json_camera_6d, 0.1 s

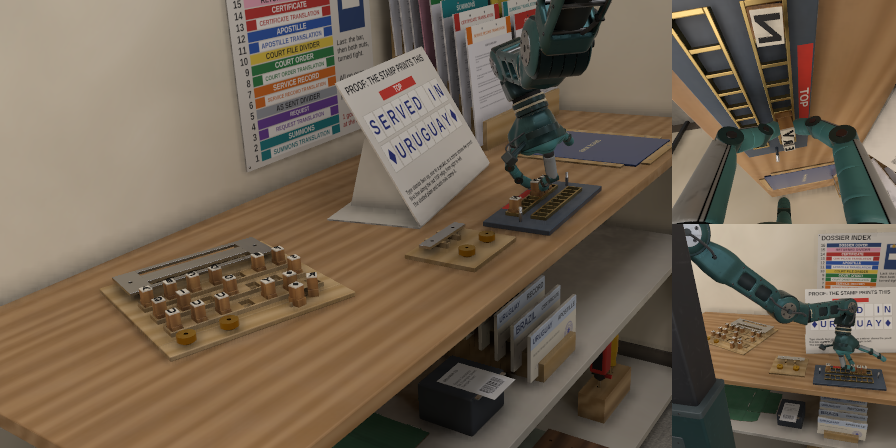R 384 -82 1534, 22 73 65, -33 -57 75, 80, tips 0 -12 151, 17 10 151, -98 57 135. Base. Camera 519, -8 -94 -34
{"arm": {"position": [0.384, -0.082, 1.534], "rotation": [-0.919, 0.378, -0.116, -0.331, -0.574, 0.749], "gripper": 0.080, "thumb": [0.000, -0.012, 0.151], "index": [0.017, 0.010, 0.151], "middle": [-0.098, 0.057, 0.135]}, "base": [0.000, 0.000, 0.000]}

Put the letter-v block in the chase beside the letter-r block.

{"arm": {"position": [0.387, -0.080, 1.536], "rotation": [-0.939, 0.311, -0.144, -0.308, -0.581, 0.753], "gripper": 0.065, "thumb": [0.000, -0.006, 0.148], "index": [0.009, 0.005, 0.148], "middle": [-0.099, 0.057, 0.134]}, "base": [0.000, 0.000, 0.000]}
